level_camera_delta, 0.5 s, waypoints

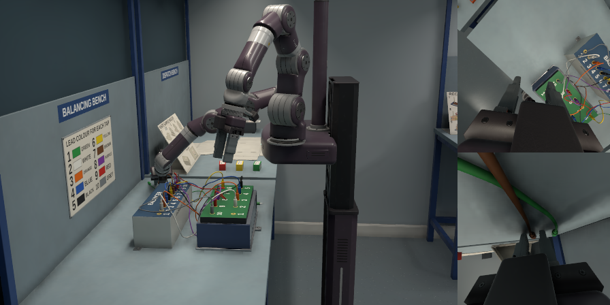R -339 677 2190, -23 65 73, -95 1 -30, 23. L -24 357 1391, -23 97 -11, -49 -1 87, 50. Base. Camera 696, 0 24 97, 100 2 0

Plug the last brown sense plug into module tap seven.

R500503500500500500477 L499500500 B500500500
